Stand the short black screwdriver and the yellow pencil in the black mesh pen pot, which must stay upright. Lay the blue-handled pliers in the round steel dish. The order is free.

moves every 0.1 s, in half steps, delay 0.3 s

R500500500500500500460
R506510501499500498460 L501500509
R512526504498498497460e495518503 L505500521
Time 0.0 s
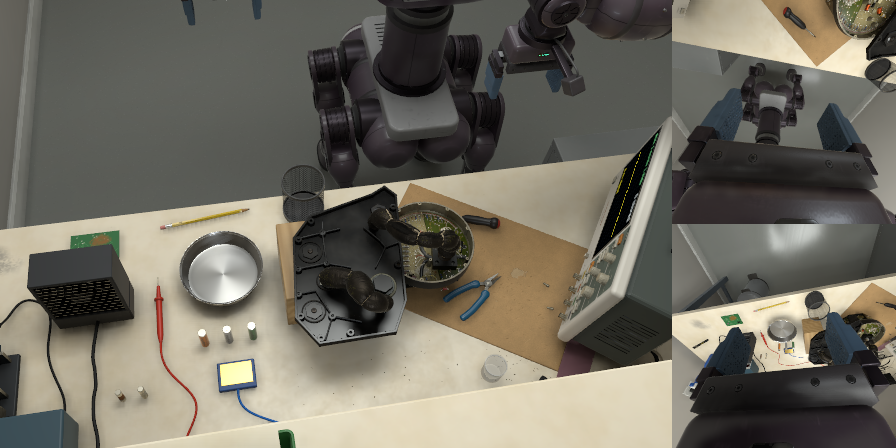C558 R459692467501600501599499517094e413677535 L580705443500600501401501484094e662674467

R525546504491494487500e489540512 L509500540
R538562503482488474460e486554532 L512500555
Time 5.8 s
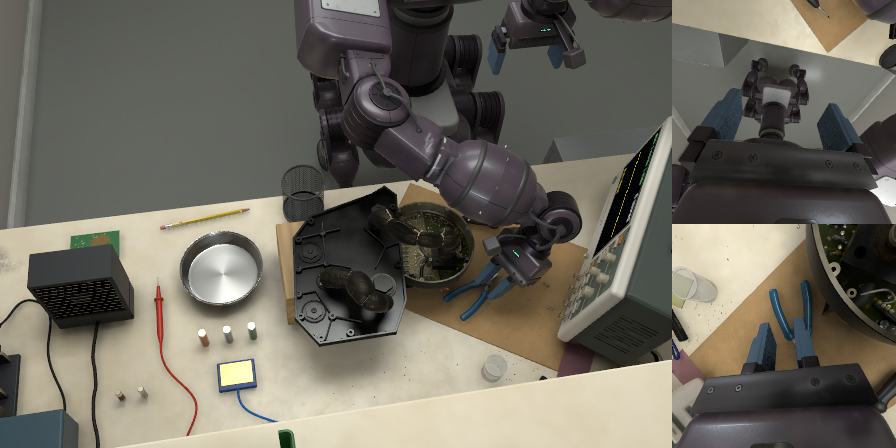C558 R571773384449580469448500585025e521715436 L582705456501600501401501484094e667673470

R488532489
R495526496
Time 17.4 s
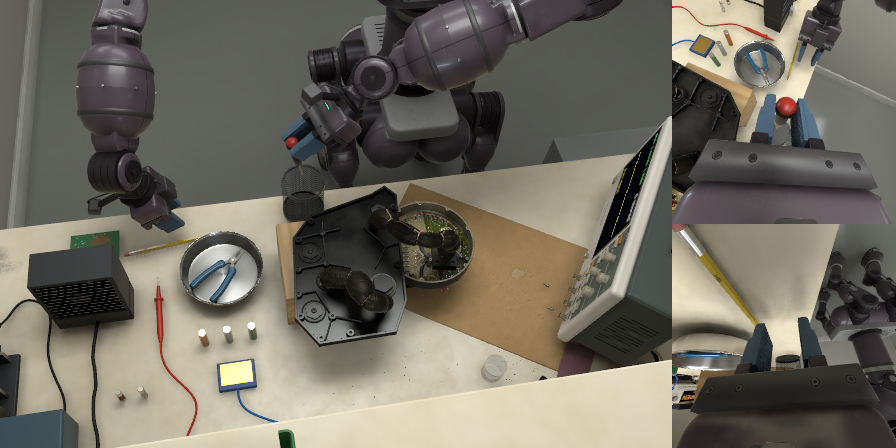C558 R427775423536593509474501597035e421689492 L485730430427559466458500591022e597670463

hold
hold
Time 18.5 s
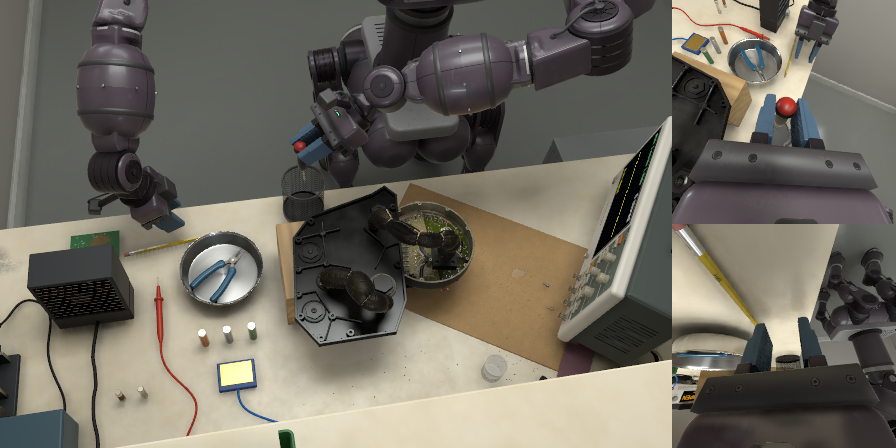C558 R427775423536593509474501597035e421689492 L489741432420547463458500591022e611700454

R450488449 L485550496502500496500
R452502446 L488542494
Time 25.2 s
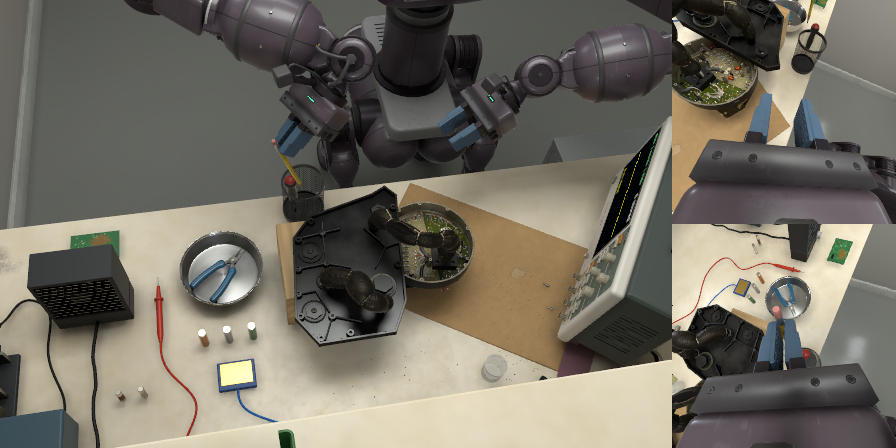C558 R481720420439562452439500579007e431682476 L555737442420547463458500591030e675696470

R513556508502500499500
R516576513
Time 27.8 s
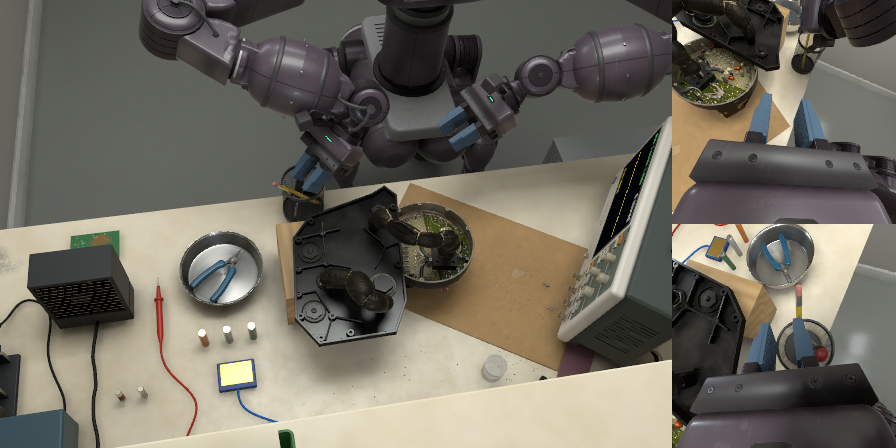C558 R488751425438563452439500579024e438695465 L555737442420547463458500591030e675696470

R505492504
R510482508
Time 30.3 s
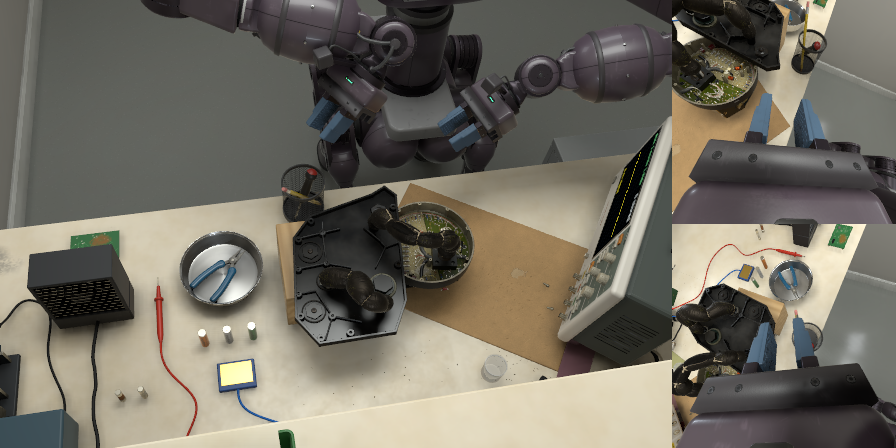C558 R496716426439564452439500579024e441675467 L555737442420547463458500591030e675696470

hold
hold
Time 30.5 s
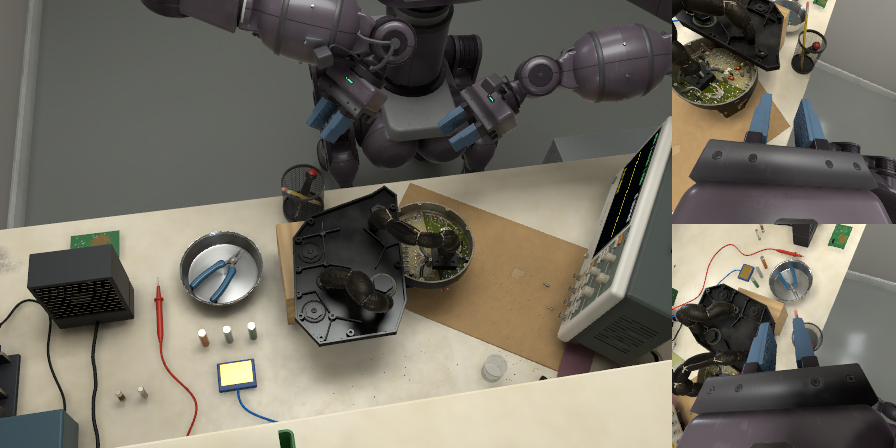C558 R496716426439564452439500579024e441675467 L555737442420547463458500591030e675696470

hold
hold
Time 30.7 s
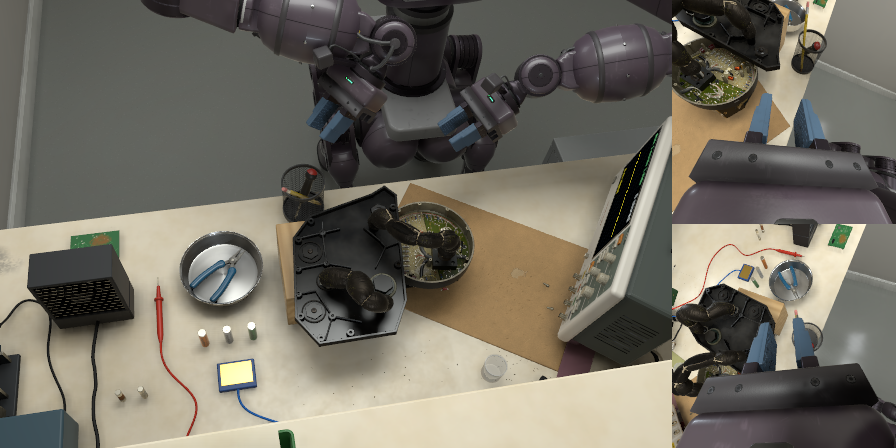C558 R496716426439564452439500579024e441675467 L555737442420547463458500591030e675696470

done
